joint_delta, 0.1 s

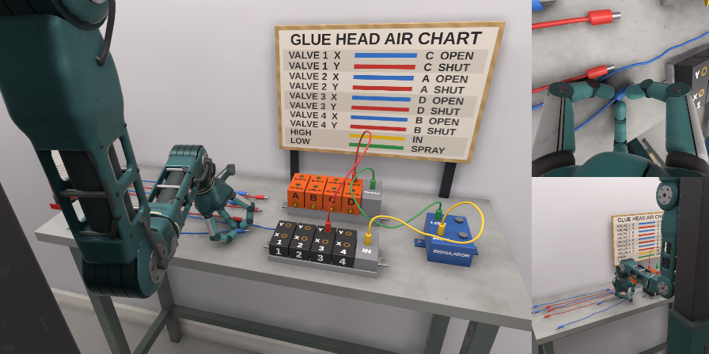R joints -14 -6 107 0 -67 134, 422 15 4, 17 -43 -89, -65 -72 22, 19, tips 0 -19 136, 15 9 136, -15 9 136. Torso joints 766. Base. Camera -190 -326 534, 80 35 -48, 37 -93 -5

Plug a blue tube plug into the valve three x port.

R504500487500508497494t500504501i497498501m503498501 B500500500
